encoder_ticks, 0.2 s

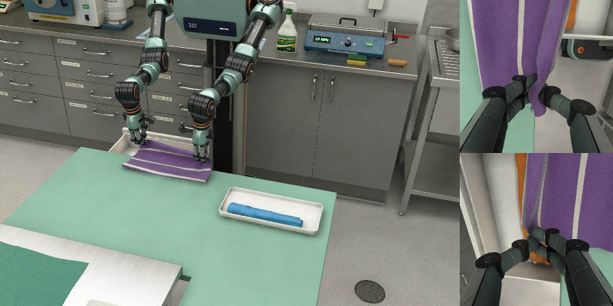R joints 42 -11 56 -4 -110 8, 572 -124 903, -21 5 -98, 98 0 -21, 0, tips 0 -6 144, 12 2 147, -12 2 146. L joints 49 -9 45 -2 -102 7, 614 133 905, -14 -5 -99, -99 1 14, 0, tips 0 7 146, 12 -3 147, -12 -5 148. Torso joints 779. Base. Camera 1990 641 1884, -80 -24 -55, -29 96 1
2526,1921,2689,2006,795,2138,0,0,-6,144,12,2,147,-12,2,146,2607,1941,2559,2023,888,2127,0,0,7,146,12,-3,147,-12,-5,148,779,0,0,2048

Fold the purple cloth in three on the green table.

2527,1920,2695,2005,794,2137,0,0,17,130,12,-18,135,-12,-15,136,2603,1940,2569,2021,886,2127,0,0,-21,129,12,18,135,-12,18,135,779,0,0,2048
